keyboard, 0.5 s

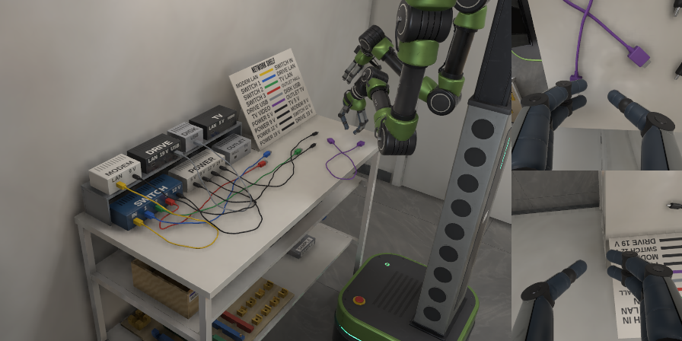R 409 794 2080, -36 90 26, -58 0 -82, 25, tips 0 -21 146, 12 20 146, -12 21 147. L 399 915 1864, 5 100 6, -79 0 62, 26, tips 0 23 145, 12 -20 146, -12 -20 147. Base. Camera 1764, 2 51 86, 100 -3 0

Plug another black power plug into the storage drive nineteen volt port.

L> a106 f6 w46 e6 x12 thumb 0 -5 -1 index 0 4 -1 middle 0 4 -1
